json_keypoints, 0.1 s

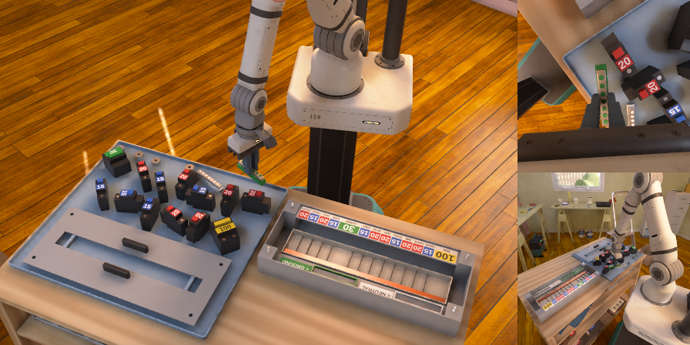R 386 -184 900, 0 0 -100, 78 -62 0, 11. Base. Camera 1563 72 2003, -72 -14 -68, -18 98 -2
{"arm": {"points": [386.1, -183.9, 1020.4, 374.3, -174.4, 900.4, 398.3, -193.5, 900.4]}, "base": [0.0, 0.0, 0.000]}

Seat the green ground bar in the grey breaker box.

{"arm": {"points": [408.8, -163.5, 1044.2, 400.8, -157.4, 924.2, 417.1, -169.6, 924.2]}}
